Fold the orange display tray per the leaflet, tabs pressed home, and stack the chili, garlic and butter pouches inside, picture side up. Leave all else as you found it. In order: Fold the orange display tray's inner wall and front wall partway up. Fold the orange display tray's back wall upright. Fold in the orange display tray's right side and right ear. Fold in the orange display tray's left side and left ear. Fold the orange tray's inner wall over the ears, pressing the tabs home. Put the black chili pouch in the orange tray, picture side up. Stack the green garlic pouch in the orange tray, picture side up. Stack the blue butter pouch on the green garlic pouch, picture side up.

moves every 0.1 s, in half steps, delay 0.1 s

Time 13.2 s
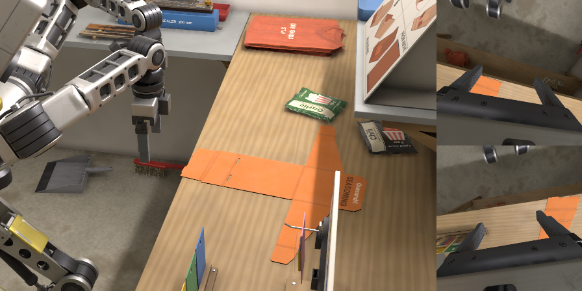C532 R465690546500600500512500599110e420647491 L458702625500600500512500599110e405646675

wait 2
L502500502500498500500
L503500505498496498500
L505500509497492495500
L506502513495490493500e484504511
L508502515495488493500e482504513
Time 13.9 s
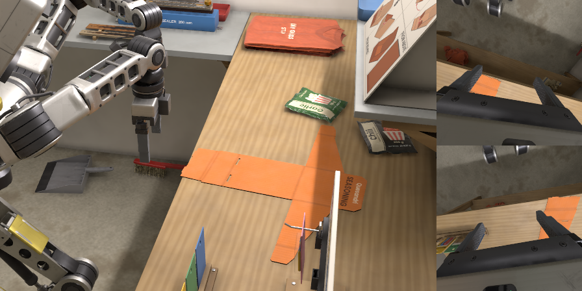C532 R465690546500600500512500599110e420647491 L458702627503600498508502600110e403647676

L509502518493486491500e479508515
L513502520492484488500e477512518
L512502522490480488500e474514520
L512504522488478488500e472518522
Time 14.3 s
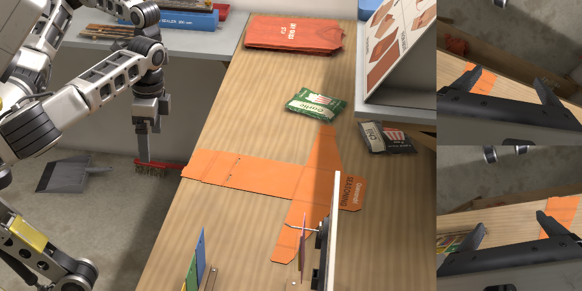C532 R465690546500600500512500599110e420647491 L461703631511599493497507600110e398650680

L514506525486478487500e472522524
L516508523484478487500e471526526
L517510521482476485500e469530527
L517510517478476484500e469536527
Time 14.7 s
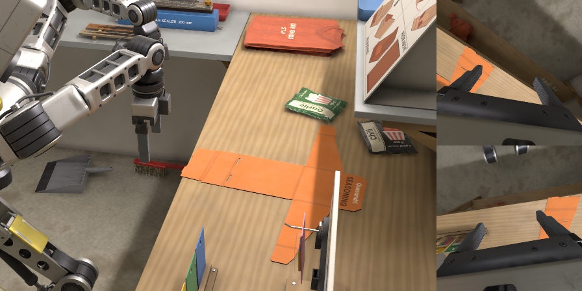C532 R465690546500600500512500599110e420647491 L464704636522596484481520596110e391655686

L518510513476476484500e471542526
L519512507474476485500e476546524
L521514497472478485500e480550523
L522512490470480485500e484554522
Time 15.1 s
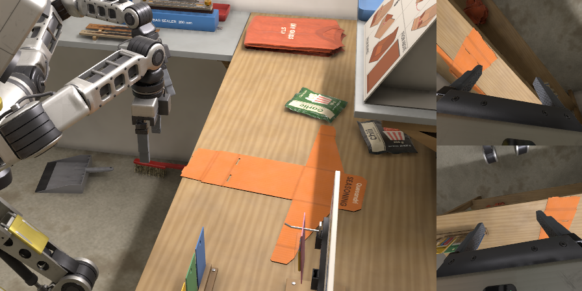C532 R465690546500600500512500599110e420647491 L468707638537589472468540586110e386665691

L522512479466482486500
L524508468464484486500
L524506453464488488500e508562512
L522500441462492487500e515566509
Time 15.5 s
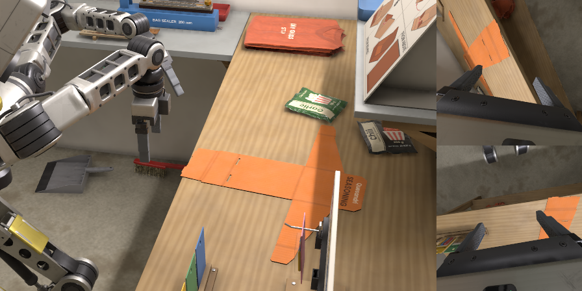C532 R465690546500600500512500599110e420647491 L473709632550574456464564567110e385679695

L520492428460496487500e524560504
L520482418460500485500
L523468413463506478500e539554495
L532450416470508462500e546548492
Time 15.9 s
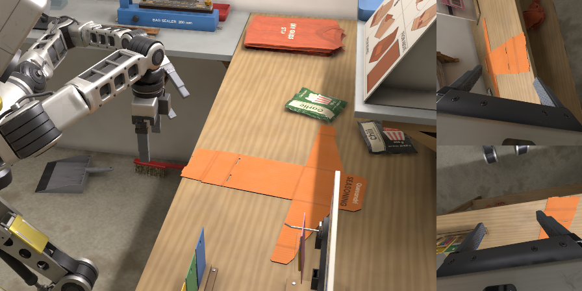C532 R465690546500600500512500599110e420647491 L478706616558553438471585544110e392692694

L546420431482510440500e547530488
L554392456498508415500e541516487
L551382488515502401500e526504492
L538384513526498395500e513498496
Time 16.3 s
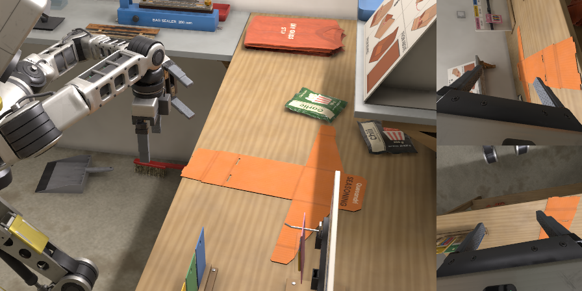C532 R465690546500600500512500599110e420647491 L488687603570514430520591537110e400696692

L523386520534494394500e506496499
L508394522540492395500
L493406517546490396500
L480422513550490397500
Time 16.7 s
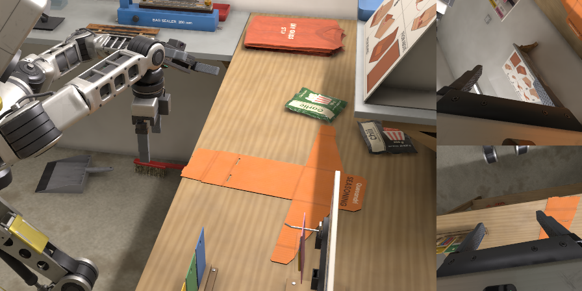C532 R465690546500600500512500599110e420647491 L491664607568476431572538558110e402695691

L469440503551492401500
L461458491555494406500
L456480482556496410500
L454500474555502414500
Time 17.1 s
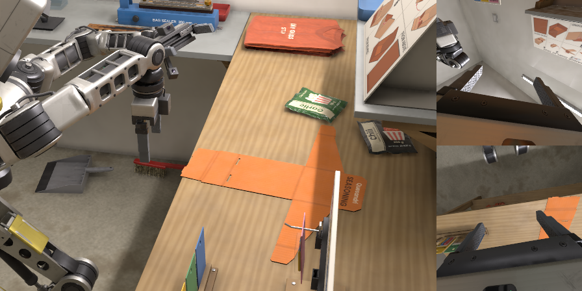C532 R465690546500600500512500599110e420647491 L484652606547462421567457561110e402694691

L455522468556508420500
L456542462557512427500
L454560458558518435500
L453574455558526443500e526490490
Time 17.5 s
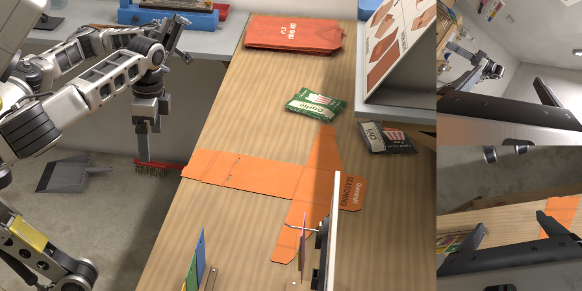C532 R465690546500600500512500599110e420647491 L474658599522478405528408528110e406694690

L456586458559532451500e530484489
L457596464562534460500e535480486
Re500498502 L460602473565534466500e536478482
L466602486566534473500e536472478
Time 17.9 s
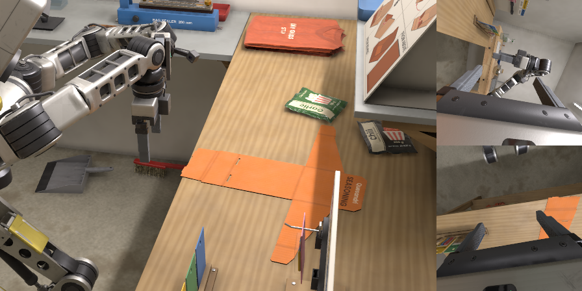C532 R465690546500600500512500599110e420647491 L464678590498520402494402480110e413689687

L475596502565530477500e534470477
L485586518564526480500e530470479
L493576529562522482500e526468480
L502564539560518484500e522462479
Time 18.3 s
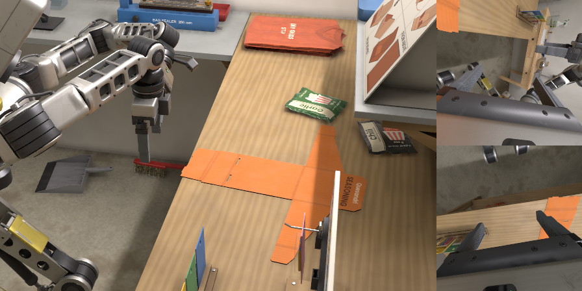C532 R465690546500600500512500599110e420647491 L459698592486565425470425441110e419683682

L508550546558514483500e517464481
L514538551553510485500e515470482
L515526553549508488500e511466484
L516518551544506489500
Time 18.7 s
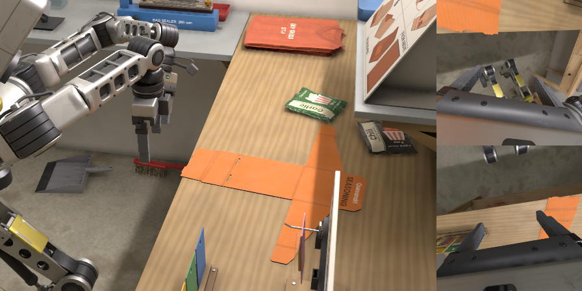C532 R465690546500600500512500599110e420647491 L462708602489591459456459420110e422675678

L514510547540504489500
L513504543534502490500e504476489
L512500537530500491500e502476490
L511496530523500494500e501482492
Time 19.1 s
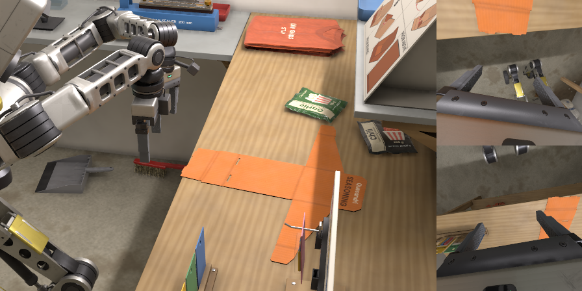C532 R465690546500600500512500599110e420647491 L465710613496599487452487413110e424670676

L508496524517500495500
L505496517513498496500
L502498511508500499500
L501500504
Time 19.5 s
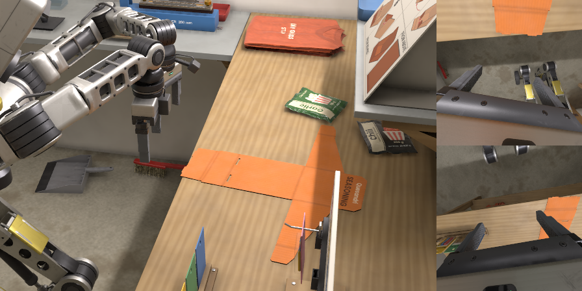C532 R465690546500600500512500599110e420647491 L466709617500600499452499412110e424668674

L500500500500500500500
hold
hold
R500502488500518500500
R501506472500538500494
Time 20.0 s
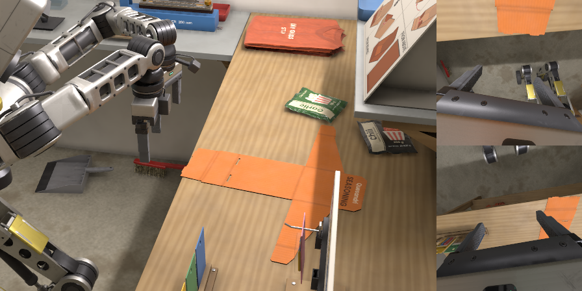C532 R465690546500600500513500599110e419647490 L466709618500600500452500412110e424668674

R499510455500556500500
R500512443500572500496
R498512441500580500500
R496514440500582500496e470490460
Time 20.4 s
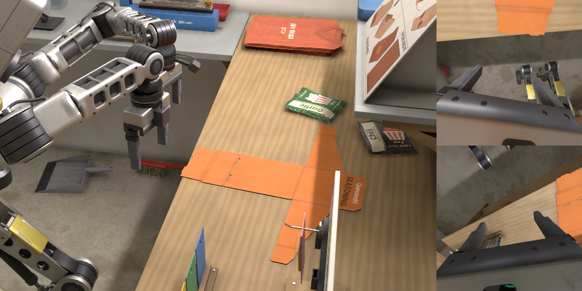C532 R465692535500600500557500582100e415646482 L466709618500600500452500412110e424668674

R494518442500582500500e468490462
R492518442500580500496e468494464
R489518443500580500500
R487518445500582500496 L500500500
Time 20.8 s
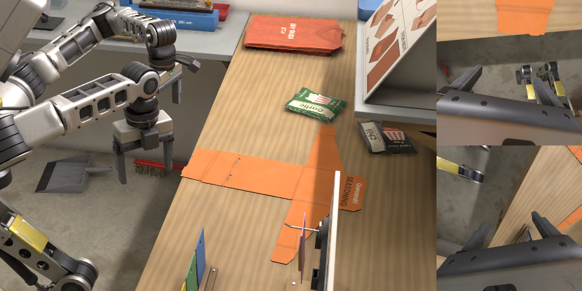C532 R463696522500600500594500535092e408645474 L466709618500600500452500412110e424669674

R485518447500582500500
R485520447500580500496e466494472
R482522448500580500500e469500470
R482522450500580500496e474514463
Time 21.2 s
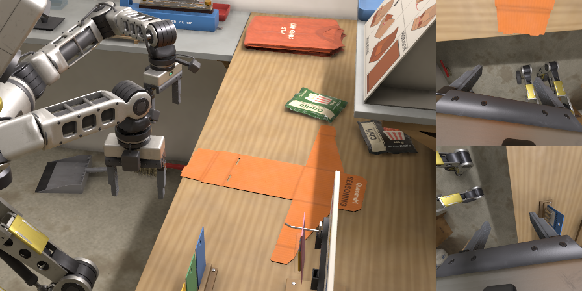C532 R460700511500600500597500474084e401645467 L466709618500600500452500412110e424668674

R480524452500580500500e479528458
R477524454500582502496e476526459
R475524455500582502500e474528461
R477522458500578500500e474528463
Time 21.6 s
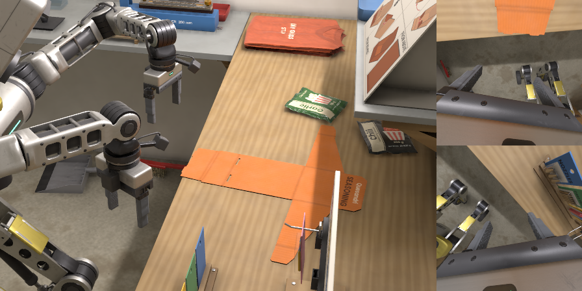C532 R455706500500600500564500423076e396651458 L466709618500600500452500412110e424668674

R481520466500564500500e479532466
R486514477500546500500e488524478
R492508488500524500500e494514489
R496500497500508500497
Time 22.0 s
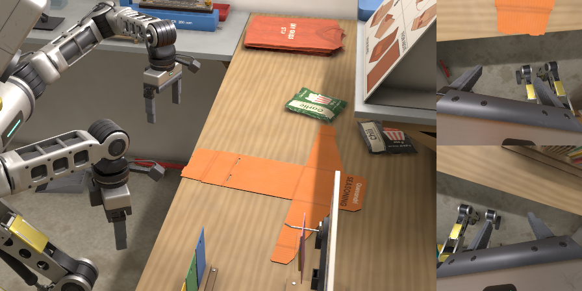C532 R452709494500600500527500404076e392656452 L466709618500600500452500412110e424668674

R500500500
hold
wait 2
B500500502
B500500509
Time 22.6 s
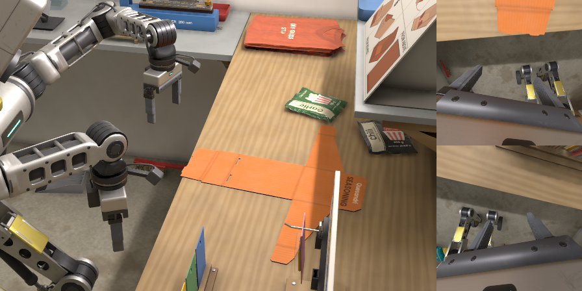C532 R452709494500600500525500403073e392656452 L466709618500600500452500412110e424668675

B501500519
B502500529
L500500502 B502500539
R502500502 B503500547
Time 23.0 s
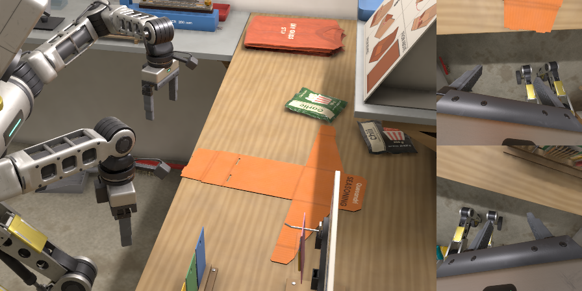C532 R457709500500600501532500405073e402656455 L463709625500600500458500409110e415668680

B503500555
B503500562
L499500502 B504500568
B504501573
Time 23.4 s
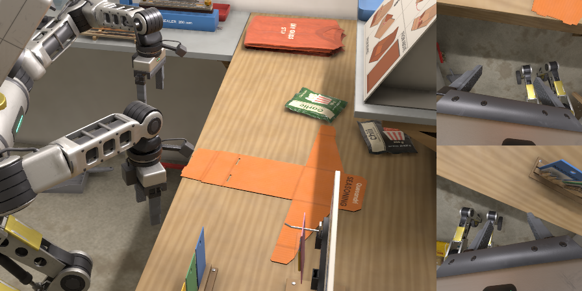C532 R469709519500600500548500412073e424656466 L453709643500600500474500403110e395668689

R500500500500498500500 B504501576
B504500579
B504500580
B505500580
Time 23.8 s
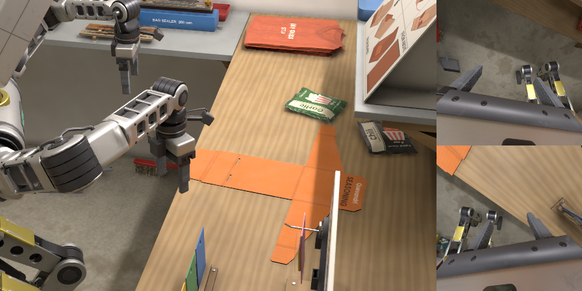C532 R479709546500600500568500427073e448656485 L435709663500600500498500400110e367669694

L500500500500498500500 B505500578
B504500575
R500500500 B503501571
B503501566
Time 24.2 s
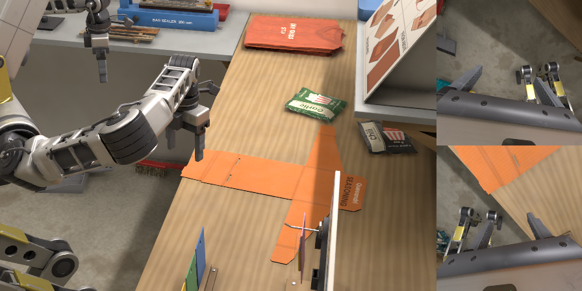C532 R482709575500600500583500444073e467656508 L412709678500600500522500402110e340669693

B504500560
B503500552
B502500544
B502500535
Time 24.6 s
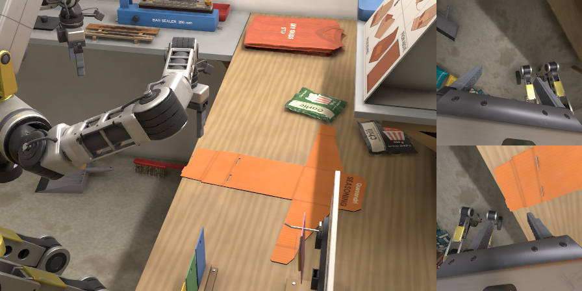C532 R481709597500600500592500460073e476656526 L393709686500600500539500408110e321669688

R501500497 L502500499 B502500526
L502500499500502500500 B501500516
R501500497500502500500 L502500499 B501500507
B506500501
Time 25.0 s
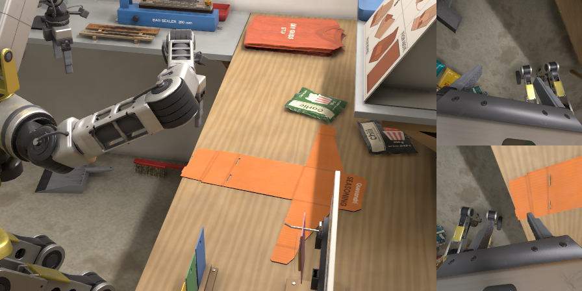C532 R479709605500600500594500466073e479656533 L386709689500600500544500410110e315669686

B518500499
B531500500
B542500500
B551500500
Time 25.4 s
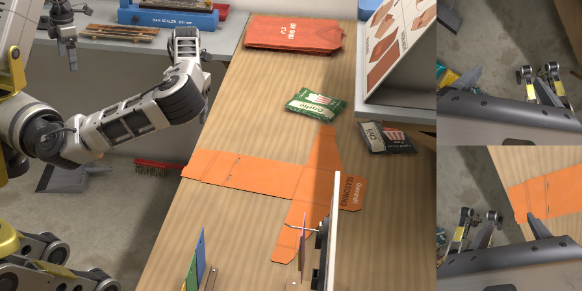C532 R485709612500600500594500465073e487656541 L392709695500600500544500410110e323668695

B558500500
B562500500
B563500500
B562500500
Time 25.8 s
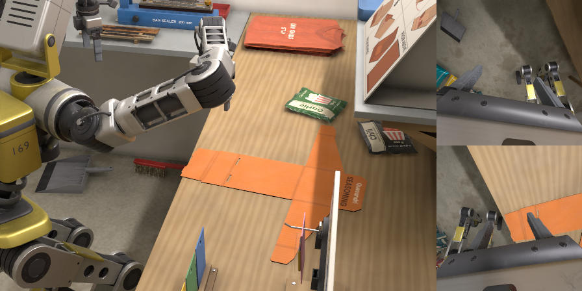C532 R502709631500600500594500465073e505656561 L409709715500600500544500410110e341668715

B557500500
B550500499
B541500499
B530500500
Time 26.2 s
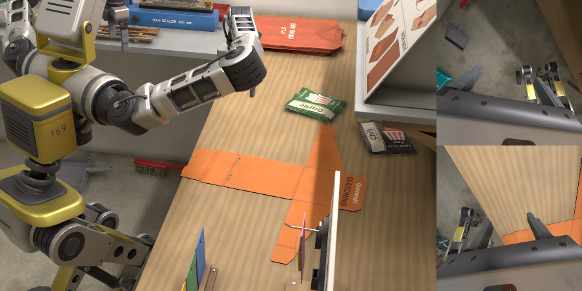C532 R519710649500600500594500465073e520656578 L426709733500600500544500410110e356668732

B518500500
hold
B500500494
B499500485
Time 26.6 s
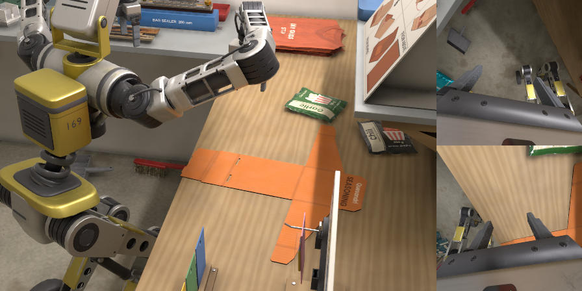C532 R523710654500600500594500465073e522656581 L430709738500600500544500410110e360668736

R500500500 B501500475
L502500499 B502500466
L502500499 B503500458
R501500497 B503500450
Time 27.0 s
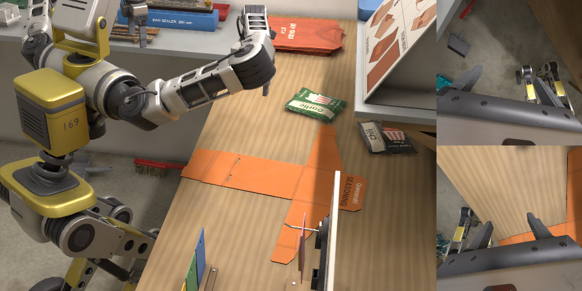C532 R526709644500600500590500457073e518656570 L440709735500600500536500407110e372668740

B503500443
L502500499 B504500436
B504499431
B504499427
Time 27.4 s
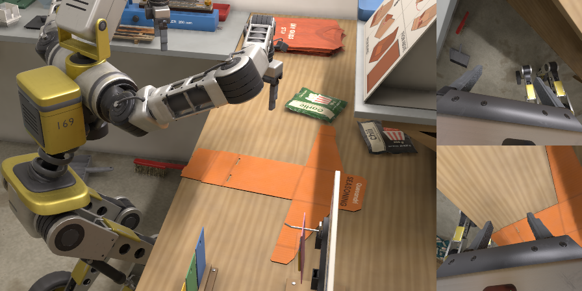C532 R529709623500600500581500442073e508656550 L462709728500600500519500402110e397668746

B504500423
B504500421
R500500500 B504500420
B504500420
